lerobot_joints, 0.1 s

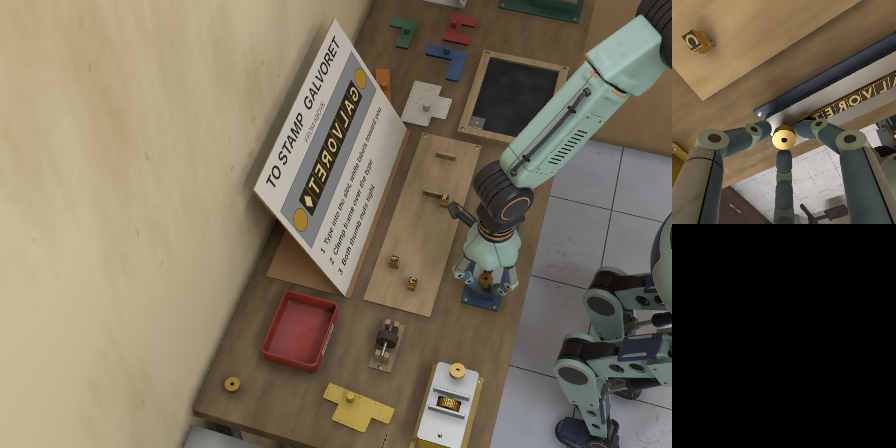R joints -45 21 113 -11 39 -168, 292 313 54, -1 -1 -100, -75 -66 1, 32, tips 0 -24 146, 21 12 147, -21 12 147. Torso joints 220. Base. Camera 90 1174 1422, 29 -50 -81, -88 -48 -2
{"j1.pos": -45.1, "j2.pos": 21.4, "j3.pos": 113.3, "j4.pos": -11.0, "j5.pos": 39.3, "j6.pos": -168.1, "grip.pos": 22, "thumb_x.pos": 0.0, "thumb_y.pos": -23.8, "thumb_z.pos": 146.3, "index_x.pos": 20.8, "index_y.pos": 12.2, "index_z.pos": 146.8, "middle_x.pos": -20.5, "middle_y.pos": 12.2, "middle_z.pos": 146.7, "t1.pos": 219.8, "forward.pos": 0.0, "left.pos": 0.0, "turn_left.pos": 0.0}

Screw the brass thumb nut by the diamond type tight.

{"j1.pos": -45.1, "j2.pos": 21.5, "j3.pos": 113.1, "j4.pos": -11.1, "j5.pos": 39.5, "j6.pos": -168.2, "grip.pos": 22, "thumb_x.pos": 0.0, "thumb_y.pos": -23.7, "thumb_z.pos": 146.4, "index_x.pos": 20.2, "index_y.pos": 11.1, "index_z.pos": 146.1, "middle_x.pos": -20.0, "middle_y.pos": 11.6, "middle_z.pos": 146.7, "t1.pos": 219.7, "forward.pos": 0.0, "left.pos": 0.0, "turn_left.pos": 0.0}
